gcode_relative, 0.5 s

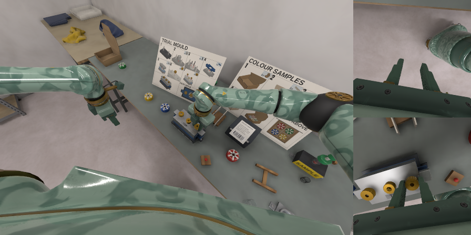R 432 -27 94, -1 0 -100, -63 -78 0, 29. L 353 332 170, 0 0 -100, -70 -71 0, 39. Base. Camera 119 14 612, 55 11 -83, 19 -98 0

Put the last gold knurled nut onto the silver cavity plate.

T1 G91 G1 X0.1 Y0.0 Z0.7 A-0.6 B0.2 C-58.0 S0.0
